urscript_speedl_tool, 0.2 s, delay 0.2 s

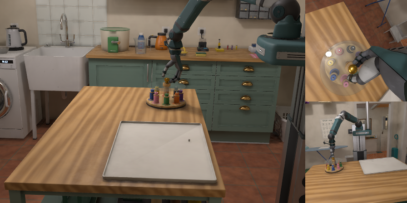R 90 460 1865, -59 80 -13, 78 60 18, 37, tips 15 22 124, 23 75 126, 6 74 125. Base. Camera 1469, 1 31 95, 100 -2 0

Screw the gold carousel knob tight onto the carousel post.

speedl(in_tool([0.003, 0.001, -0.002, 0.00, -1.19, -1.56]), a=5)
rq_move(163)
set_thumb([0.000, 0.000, 0.000])
set_index([0.000, 0.000, 0.000])
set_middle([0.000, 0.000, 0.000])
set_base([0.000, 0.000, 0.00])
